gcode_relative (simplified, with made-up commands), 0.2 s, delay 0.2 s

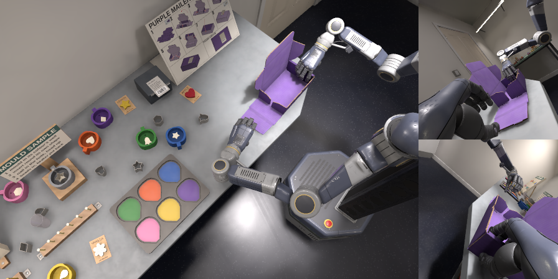R 459 -102 25, 0 22 -98, -2 98 22, 3, tips 19 39 122, 28 57 124, 5 57 124, -13 57 121, -27 59 109. L 479 295 76, 14 -68 -72, -14 70 -70, 32, tips 15 -24 124, 21 -70 125, 4 -70 125, -12 -71 122, -27 -73 109. Base. Camera 270 804 1183, 26 -31 -92, -76 -65 1

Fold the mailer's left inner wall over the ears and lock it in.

T1 G91 G1 X0.3 Y-3.0 Z0.1 A7.2 B-0.2 C2.4 S0.0
T1 M100 (thumb) -2.4 -8.7 6.0
T1 M100 (index) 0.4 5.1 2.7
T1 M100 (middle) -0.4 2.2 1.1
T1 M100 (ring) 0.4 3.1 1.7
T2 G91 G1 X0.5 Y-2.1 Z-9.7 A-2.0 B-0.4 C0.1 S32.0
